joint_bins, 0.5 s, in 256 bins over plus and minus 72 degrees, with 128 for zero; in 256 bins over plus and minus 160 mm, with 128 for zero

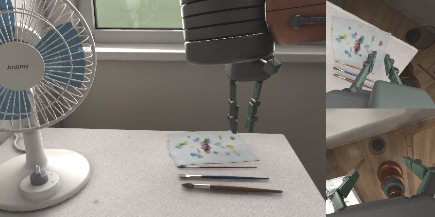R joints 100 32 -67 91 98 -97 80, 605 33 260, 0 0 -100, 0 -100 0, 138. L joints -9 82 5 126 78 -86 43, 399 522 59, 0 0 -100, 19 -98 0, 28. Torso joints 331. Camera -321 668 395, 92 7 -38, 7 -100 0

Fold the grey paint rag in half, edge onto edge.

128 128 128 128 128 128 128 255 130 125 121 126 123 131 128 52 128
